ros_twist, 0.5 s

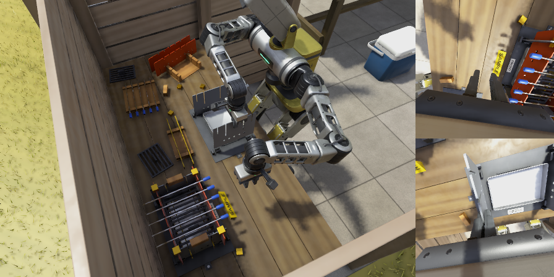R 345 172 171, 0 0 -100, -3 -100 0, 3. L 432 443 206, 0 0 -100, 100 -6 0, 23. Base. Camera 704 763 1096, -20 -52 -83, -91 42 -4

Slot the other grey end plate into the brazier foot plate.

right_twist: {linear: {x: -0.003, y: -0.002, z: -0.043}, angular: {x: 0.00, y: 0.00, z: -0.02}}
right_gripper: {position: 0.000}
left_twist: {linear: {x: 0.000, y: 0.000, z: 0.000}, angular: {x: 0.00, y: 0.00, z: 0.00}}
left_gripper: {position: 0.023}
cmd_vel: {linear: {x: 0.000, y: 0.000}, angular: {z: 0.000}}
